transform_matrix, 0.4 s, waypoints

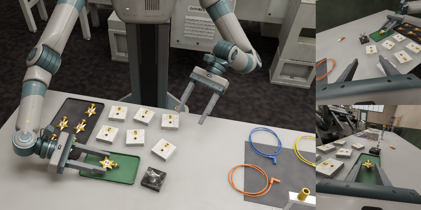R 778 -78 876, 2 94 -34, 100 -2 0, 50. L 610 208 949, 65 -44 -62, -56 -83 0, 82. Camera 1300 128 1696, -70 -4 -71, -5 100 0
right matrix: 0.007 1.000 0.015 0.778 0.339 -0.017 0.941 -0.078 0.941 -0.002 -0.339 0.876; gripper: 0.050
left matrix: 0.512 -0.564 0.648 0.610 -0.347 -0.826 -0.444 0.208 0.785 0.002 -0.619 0.949; gripper: 0.082

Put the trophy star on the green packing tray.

right matrix: 0.008 1.000 0.014 0.777 0.343 -0.016 0.939 -0.079 0.939 -0.002 -0.343 0.873; gripper: 0.040
left matrix: 0.512 -0.564 0.648 0.610 -0.347 -0.826 -0.444 0.207 0.786 0.003 -0.619 0.949
